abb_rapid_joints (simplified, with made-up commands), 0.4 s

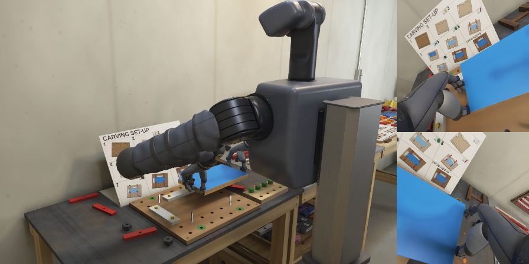R joints 52 52 -76 116 28 -67 72, 508 -176 71, 0 6 -100, 100 2 0, 77, tips 8 3 124, 20 96 125, 6 95 125, -10 41 65, -21 39 58. L joints 58 35 -92 124 21 -96 106, 433 90 70, 2 -6 -100, -96 -27 0, 34, tips 15 -22 124, 24 -71 126, 6 -71 126, -10 -40 66, -21 -39 60. Torso joints 790. Base. Camera -557 763 628, 79 -55 -26, -57 -82 0
T_ROB_R: MoveAbsJ [52.2,51.7,-76.4,116.1,28.4,-66.6,71.5], v10, fine, tool0;
T_ROB_R: g_MoveTo 77.3;
T_ROB_R: Set_thumb [7.7,2.9,124.1];
T_ROB_R: Set_index [20.1,95.9,125.0];
T_ROB_R: Set_middle [6.5,94.6,125.2];
T_ROB_R: Set_ring [-9.8,40.8,65.3];
T_ROB_R: Set_little [-21.0,39.4,58.4];
T_ROB_L: MoveAbsJ [58.1,34.7,-91.6,124.4,20.5,-96.1,105.9], v10, fine, tool0;
T_ROB_L: g_MoveTo 34.0;
T_ROB_L: Set_thumb [15.1,-22.3,124.4];
T_ROB_L: Set_index [23.6,-71.5,125.5];
T_ROB_L: Set_middle [6.2,-71.0,125.6];
T_ROB_L: Set_ring [-9.7,-40.5,66.3];
T_ROB_L: Set_little [-21.5,-38.8,60.0];
Set_torso [790.0];
Set_base [0.0,0.0,0.0];

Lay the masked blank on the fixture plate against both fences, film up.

T_ROB_R: MoveAbsJ [49.6,41.1,-79.2,118.8,20.6,-76.2,79.0], v300, fine, tool0;
T_ROB_R: g_MoveTo 80.4;
T_ROB_R: Set_thumb [15.0,-1.1,124.3];
T_ROB_R: Set_index [23.3,93.7,126.1];
T_ROB_R: Set_middle [6.5,94.4,125.2];
T_ROB_R: Set_ring [-9.9,40.8,65.4];
T_ROB_R: Set_little [-21.4,39.5,57.7];
T_ROB_L: MoveAbsJ [55.4,48.3,-94.8,132.4,15.2,-89.9,106.3], v200, fine, tool0;
T_ROB_L: g_MoveTo 32.8;
T_ROB_L: Set_thumb [22.7,-24.0,124.2];
T_ROB_L: Set_index [25.4,-71.7,125.6];
T_ROB_L: Set_middle [6.1,-71.0,125.7];
T_ROB_L: Set_little [-20.9,-38.8,59.5];
